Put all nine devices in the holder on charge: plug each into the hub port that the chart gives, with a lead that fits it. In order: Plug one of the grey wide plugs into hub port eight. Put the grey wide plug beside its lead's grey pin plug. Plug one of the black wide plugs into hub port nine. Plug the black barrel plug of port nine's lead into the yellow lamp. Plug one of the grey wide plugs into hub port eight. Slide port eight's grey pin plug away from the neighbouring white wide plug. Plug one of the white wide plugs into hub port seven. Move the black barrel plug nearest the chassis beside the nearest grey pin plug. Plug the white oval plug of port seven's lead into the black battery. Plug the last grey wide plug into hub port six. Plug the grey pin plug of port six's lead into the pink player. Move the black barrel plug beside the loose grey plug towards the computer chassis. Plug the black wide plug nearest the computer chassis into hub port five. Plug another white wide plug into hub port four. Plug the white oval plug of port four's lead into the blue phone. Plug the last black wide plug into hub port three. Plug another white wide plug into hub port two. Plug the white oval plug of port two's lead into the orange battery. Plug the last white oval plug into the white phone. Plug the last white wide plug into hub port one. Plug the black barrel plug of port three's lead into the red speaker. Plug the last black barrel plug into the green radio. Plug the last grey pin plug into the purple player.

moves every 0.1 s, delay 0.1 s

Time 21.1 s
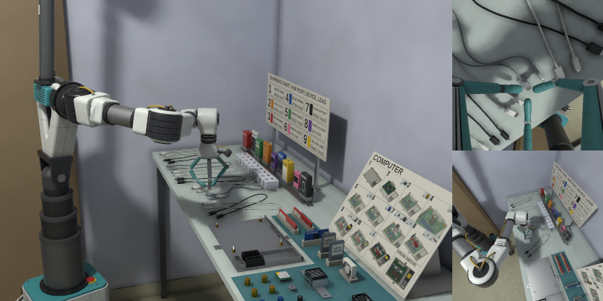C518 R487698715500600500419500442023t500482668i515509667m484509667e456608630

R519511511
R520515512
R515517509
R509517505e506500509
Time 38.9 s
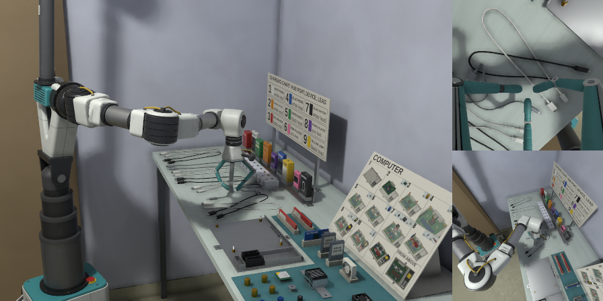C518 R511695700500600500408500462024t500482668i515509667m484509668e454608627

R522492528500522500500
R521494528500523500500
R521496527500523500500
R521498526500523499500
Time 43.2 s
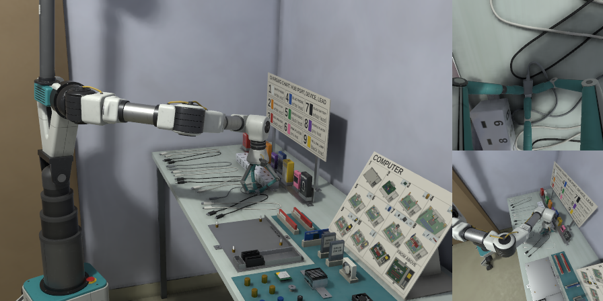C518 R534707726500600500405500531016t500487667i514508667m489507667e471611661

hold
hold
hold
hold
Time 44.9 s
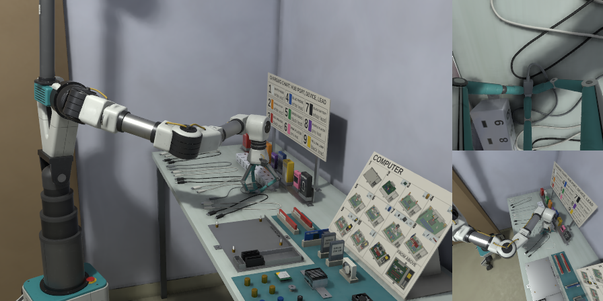C518 R534707726500600500405500531015t500487667i513508667m489506667e468631661

R497495500500514500500
R497494500500521500500
R497494500500525500500
R496494499500526500500
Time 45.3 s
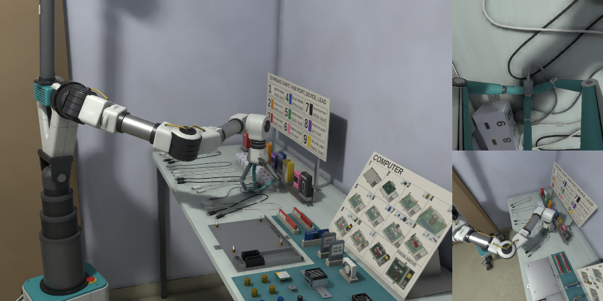C518 R534706726500600500409500542015t500487667i513508667m489506667e468631660

R496494499500526500500
R495494499500526500500
R495494499499526500500
R494494499499526500500
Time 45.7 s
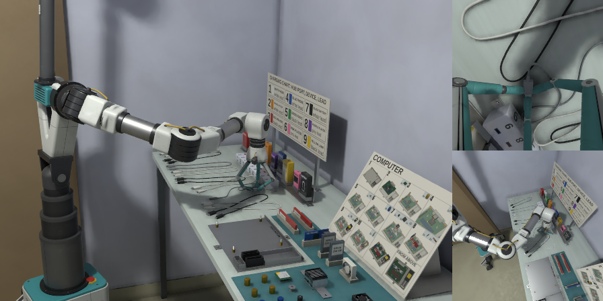C518 R533705726500600500426500567015t500487667i513508667m489506667e468632660

R493494498500526500500
R492494498500526500500
R491494497500527500500
R490494498500526500500
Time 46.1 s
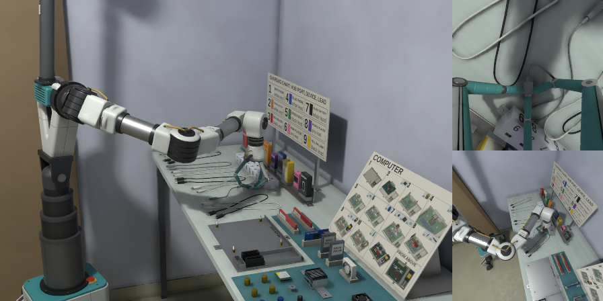C518 R531703725500600500448500586015t500487667i513508667m489506667e467632658

R490495498500526500500
R489495498500526500500
R489496497500527500500
R488496497500526500500
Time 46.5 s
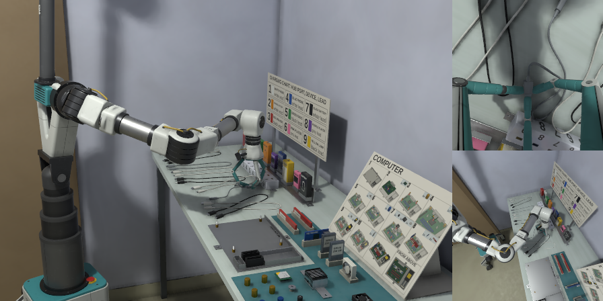C518 R528702724500600500476500597015t500487667i513508667m489506667e466632656

R487496497500526500500
R486496497500526500500
R486497496500526501500
R486496496500526501500
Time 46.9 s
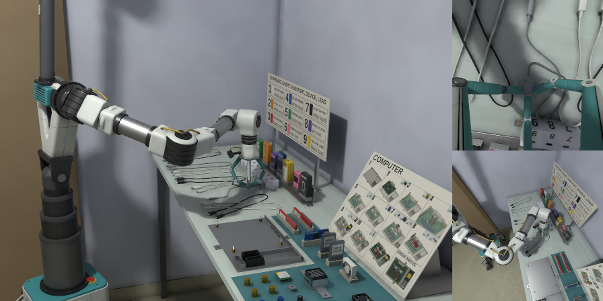C518 R525701724500600500505500600015t500487667i513508667m489506667e465633653

R485497495500526500500
R484497496500526500500
R483498496500527500500
R484498496500527500500
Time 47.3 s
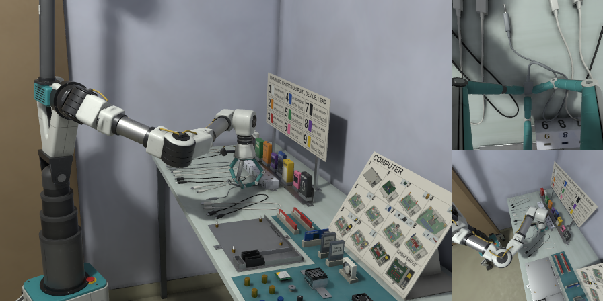C518 R520701722500600500534500594015t500487667i513508667m489506667e463633649

R483498495500526500500
R483498496500526500500
R482499495500526501500
R482499495500526501500
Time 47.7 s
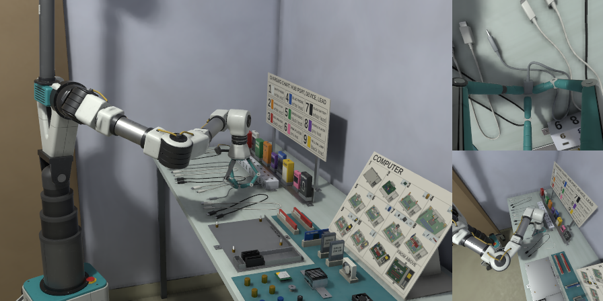C518 R515700721500600500561500580015t500487667i513508667m489506667e461633646

R482499495500526500500e495495488
R481499495500526500500
R481500495500527500500
R481500496500527500500
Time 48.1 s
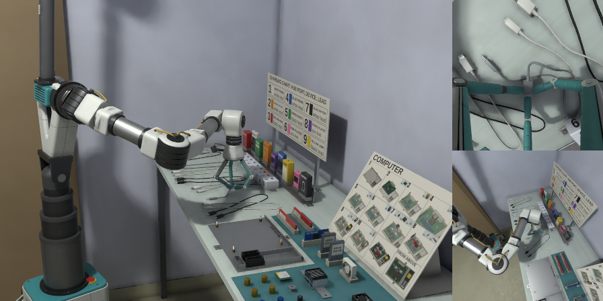C518 R510701719500600500581500558015t500487667i513508667m489506667e460632642

R482500495500526500500
R482500495500526500500
R481500495500526501500
R481500495500526501500
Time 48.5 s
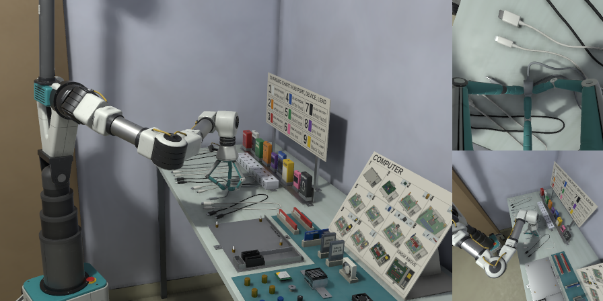C518 R504701717500600500595500532015t500487667i513508667m489506667e458631638

R482501495500526500500
R482500495500526500500
R483501495500527500500
R482501495500527500500
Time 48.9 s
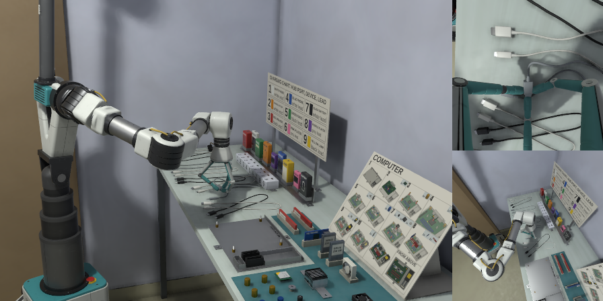C518 R498702716500600500600500503015t500487667i513508667m489506667e456629634

R482501496500526500500
R483501495500526500500
R483501495500526500500
R484501496500526500500
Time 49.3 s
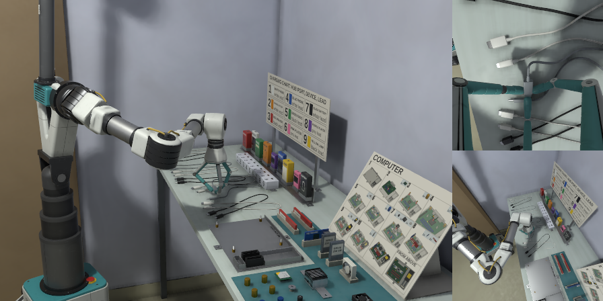C518 R493702714500600500596500473015t500487667i513508667m489506667e454628631

R484501496500526500500
R484501496500526500500
R484501496500526500500
R485501496500526500500
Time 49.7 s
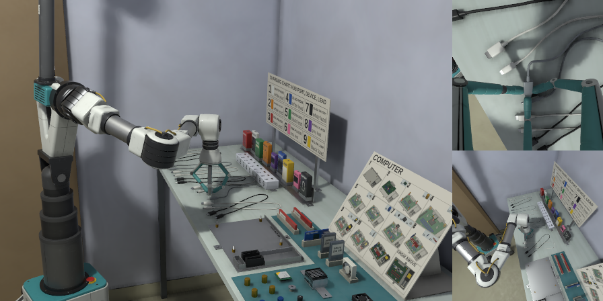C518 R488703713500600500584500446015t500487667i513508667m489506667e452627628

R486501496500527500500
R486501496500527500500
R486501497500526500500
R487501497500526500500
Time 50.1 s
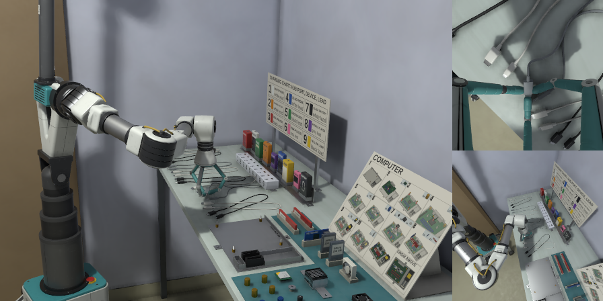C518 R484704711500600500564500423015t500487667i513508667m489506667e450625626

R487501497500526500500
R487501496500526500500
R488501497500526500500
R490501497500522500500
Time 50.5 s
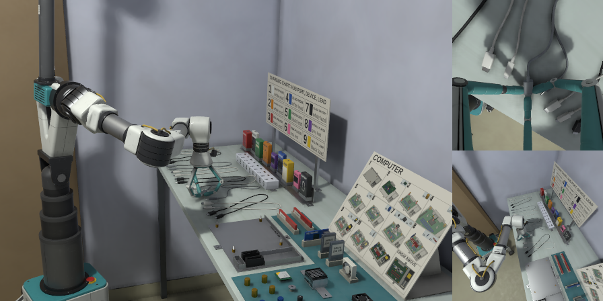C518 R480705710500600500539500408015t500487667i513508667m489506667e449624624

R493501498500517500500
R495500499500512500500
R495499500500509500500
R495499501500507500500
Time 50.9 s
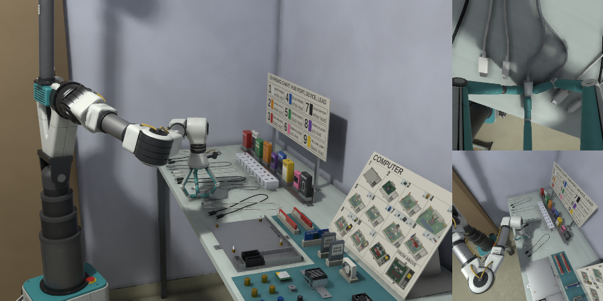C518 R478706709500600500518500402015t500487667i513508667m489506667e448623623

R495499502500507500500e497509499
R496499500500507500500e493521498
R494500498500506500500e490525497
R493500496e489521495
